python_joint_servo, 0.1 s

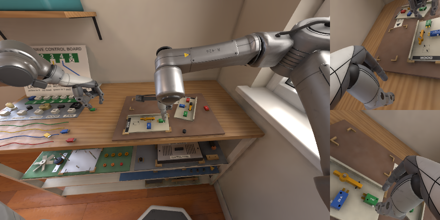R joints 105 38 -80 114 -110 84 -83, 506 38 65, 0 0 -100, 100 6 0, 15, tips 15 28 135, 17 73 135, 7 46 77, -11 43 71. L joints 82 107 -70 137 102 -49 12, 494 339 119, 0 0 -100, -78 63 0, 15, tips 15 -28 134, 16 -73 135, 7 -47 80, -11 -43 71. Torso joints 530. Camera 138 8 416, 75 5 -66, 7 -100 0
right.servo_j([1.831, 0.667, -1.395, 1.982, -1.917, 1.459, -1.454])
right.gripper.move(0.015)
right.move_thumb(0.015, 0.028, 0.135)
right.move_index(0.017, 0.073, 0.135)
right.move_middle(0.007, 0.046, 0.077)
right.move_ring(-0.011, 0.043, 0.071)
left.servo_j([1.427, 1.866, -1.228, 2.385, 1.785, -0.851, 0.210])
left.gripper.move(0.015)
left.move_thumb(0.015, -0.028, 0.134)
left.move_index(0.016, -0.073, 0.135)
left.move_middle(0.007, -0.047, 0.080)
left.move_ring(-0.011, -0.043, 0.071)
torso.move(0.530)

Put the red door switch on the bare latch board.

right.servo_j([1.834, 0.713, -1.418, 1.956, -1.882, 1.569, -1.306])
right.move_index(0.017, 0.072, 0.135)
right.move_middle(0.006, 0.046, 0.079)
left.servo_j([1.427, 1.865, -1.228, 2.385, 1.785, -0.852, 0.211])
left.move_thumb(0.015, -0.029, 0.134)
